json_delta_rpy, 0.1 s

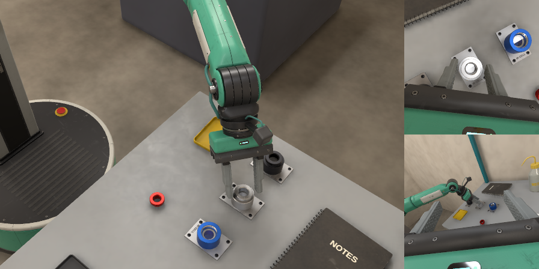R 569 -324 319, 74 67 -7, 64 -73 -22, 110. L 849 1 46, 39 -30 -87, -62 -78 -1, 48. Camera 1087 -478 845, -37 51 -77, 78 62 4

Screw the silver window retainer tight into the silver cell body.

{"right": {"position": {"x": 0.0, "y": 0.1, "z": 0.0}}, "left": {"position": {"x": 0.0, "y": -0.1, "z": -0.1}, "rotation": {"roll": -0.5, "pitch": -0.2, "yaw": 8.7}}}
